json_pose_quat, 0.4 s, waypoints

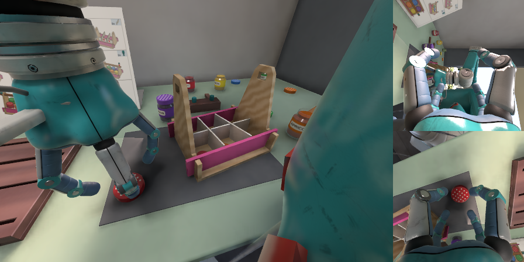R 281 -80 34, -1 0 -100, 99 -13 -1, 56, tips 0 -34 123, 34 0 123, 0 35 123, -34 0 123. L 389 80 215, 17 -98 0, 70 12 71, 91, tips 0 52 123, 52 0 123, 0 -52 123, -52 0 123. Base. Head -49 38. Camera 134 -65 183, 52 -60 -61, -75 -66 0
{"right": {"position": [0.281, -0.080, 0.034], "rotation": [0.002, -0.752, -0.659, 0.004], "gripper": 0.056, "thumb": [0.000, -0.034, 0.123], "index": [0.034, 0.000, 0.123], "middle": [0.000, 0.035, 0.123], "ring": [-0.034, 0.000, 0.123]}, "left": {"position": [0.389, 0.080, 0.215], "rotation": [0.673, 0.628, 0.328, -0.213], "gripper": 0.091, "thumb": [0.000, 0.052, 0.123], "index": [0.052, 0.000, 0.123], "middle": [0.000, -0.052, 0.123], "ring": [-0.052, 0.000, 0.123]}, "base": [0.000, 0.000, 0.000], "head": [-0.851, 0.655]}

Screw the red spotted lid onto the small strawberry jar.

{"right": {"position": [0.283, -0.078, 0.006], "middle": [0.000, 0.034, 0.123]}}
